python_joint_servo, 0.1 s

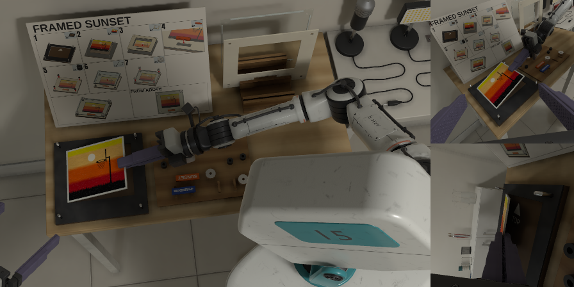R joints 59 21 -93 80 43 -1 -69, 556 128 863, 43 84 -32, -16 -28 -95, 2. L joints 27 53 10 81 -78 99 -62, 494 378 1036, 33 -77 -55, -92 -40 0, 128. Torso joints 376. Base. Camera 41 234 2131, 31 -23 -92, -61 -79 0
right.servo_j([1.029, 0.370, -1.615, 1.391, 0.744, -0.018, -1.200])
right.gripper.move(0.002)
left.servo_j([0.477, 0.921, 0.177, 1.406, -1.363, 1.736, -1.077])
left.gripper.move(0.128)
torso.move(0.376)
base.move(0.000, 0.000, 0.000)

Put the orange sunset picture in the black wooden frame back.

right.servo_j([1.034, 0.370, -1.623, 1.388, 0.751, -0.009, -1.192])
right.gripper.move(0.030)
